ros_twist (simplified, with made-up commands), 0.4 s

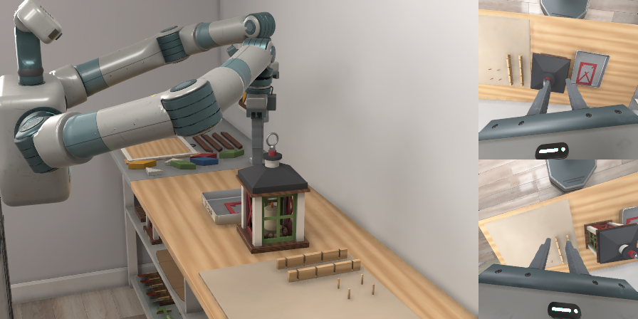R 584 -264 348, 0 0 -100, 34 94 0, 39. L 676 26 371, 0 0 -100, -30 95 0, 40. Base. Camera 89 -1940 918, 25 92 -31, 97 -26 -1

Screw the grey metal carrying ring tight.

right_twist: {linear: {x: 0.000, y: 0.001, z: 0.000}, angular: {x: 0.00, y: 0.00, z: 0.00}}
right_gripper: {position: 0.039}
left_twist: {linear: {x: -0.138, y: 0.195, z: 0.029}, angular: {x: 0.00, y: 0.00, z: 0.00}}
left_gripper: {position: 0.040}
cmd_vel: {linear: {x: 0.000, y: 0.000}, angular: {z: 0.000}}
